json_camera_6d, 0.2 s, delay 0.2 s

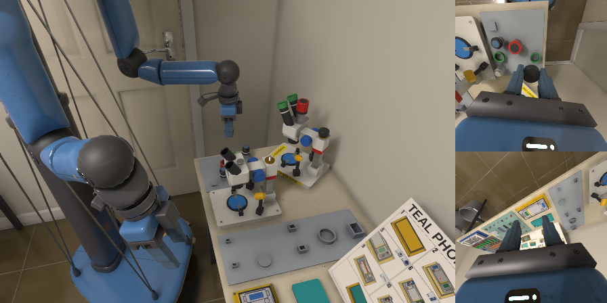R -99 181 563, 33 75 58, 14 -64 75, 44. L 5 -75 1087, 2 76 65, 0 -65 76, 32. Base. Camera 801, -1 -76 -65
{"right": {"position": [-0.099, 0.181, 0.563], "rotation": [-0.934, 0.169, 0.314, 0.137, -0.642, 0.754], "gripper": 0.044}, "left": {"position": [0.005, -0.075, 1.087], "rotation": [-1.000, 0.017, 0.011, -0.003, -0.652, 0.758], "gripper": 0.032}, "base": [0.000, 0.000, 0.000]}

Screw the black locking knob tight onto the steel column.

{"right": {"position": [-0.099, 0.181, 0.563], "rotation": [-0.934, 0.169, 0.314, 0.137, -0.642, 0.754], "gripper": 0.044}, "left": {"position": [0.041, -0.082, 1.027], "rotation": [-0.860, 0.350, -0.371, -0.509, -0.547, 0.664], "gripper": 0.000}, "base": [0.000, 0.000, 0.000]}
